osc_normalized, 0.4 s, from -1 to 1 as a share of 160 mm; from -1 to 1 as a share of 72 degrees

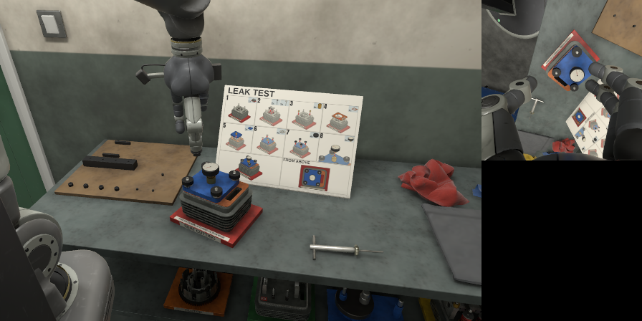R 361 -277 280, 1 0 -100, 100 1 1, 80, tips 0 -53 176, 30 50 178, 0 50 178, -30 124 158. Base. Camera -328 -270 622, 85 -14 -52, -16 -99 0

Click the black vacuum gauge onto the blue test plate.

[-0.250, 0.236, 0.132, 0.000, 0.000, 0.000, -0.06, 0.000, 0.000, 0.000, 0.000, 0.000, 0.000, 0.000, 0.000, 0.000, 0.000, 0.005, -0.007, 0.000, 0.000, 0.000]
